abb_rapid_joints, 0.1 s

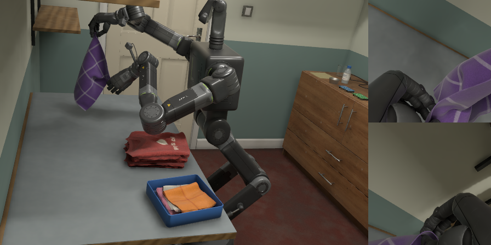R joints 113 26 -78 103 47 -115 70, 525 -145 397, 31 -35 -89, 88 -24 40, 0, tips 16 45 121, 22 57 125, 4 55 124, -13 53 122, -27 54 109. L joints 65 15 -62 121 32 -97 141, 444 -80 199, 23 -78 -58, -77 -51 38, 6, tips 15 -36 124, 21 -58 125, 4 -56 125, -13 -57 122, -28 -57 110. Torso joints 277. Base. Camera 593 1613 784, -26 -88 -40, -96 23 13
T_ROB_R: MoveAbsJ [113.4,26.2,-78.0,103.3,47.1,-114.8,69.8], vmax, fine, tool0;
T_ROB_R: g_MoveTo 0.0;
T_ROB_R: Set_thumb [16.0,45.1,121.1];
T_ROB_R: Set_index [21.7,56.7,125.1];
T_ROB_R: Set_middle [4.1,55.2,123.6];
T_ROB_R: Set_ring [-12.5,52.7,121.8];
T_ROB_R: Set_little [-27.1,54.4,109.2];
T_ROB_L: MoveAbsJ [65.4,14.8,-61.7,121.0,32.2,-97.4,140.7], vmax, fine, tool0;
T_ROB_L: g_MoveTo 5.9;
T_ROB_L: Set_thumb [15.1,-36.1,124.0];
T_ROB_L: Set_index [20.9,-57.9,125.4];
T_ROB_L: Set_middle [4.1,-55.9,125.4];
T_ROB_L: Set_ring [-12.8,-56.6,121.6];
T_ROB_L: Set_little [-28.0,-57.4,109.5];
Set_torso [277.0];
Set_base [0.0,0.0,0.0];

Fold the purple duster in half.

T_ROB_R: Set_thumb [17.3,55.1,116.9];
T_ROB_R: Set_index [20.0,46.9,121.6];
T_ROB_R: Set_middle [4.3,53.4,122.7];
T_ROB_R: Set_ring [-12.6,52.6,121.8];
T_ROB_R: Set_little [-27.2,54.3,109.2];
T_ROB_L: g_MoveTo 0.0;
T_ROB_L: Set_thumb [15.1,-39.5,124.1];
T_ROB_L: Set_index [20.9,-52.9,125.4];
T_ROB_L: Set_middle [4.1,-50.9,125.4];
T_ROB_L: Set_ring [-12.8,-51.6,121.6];
T_ROB_L: Set_little [-27.5,-51.3,109.5];
Set_base [0.0,0.1,0.0];
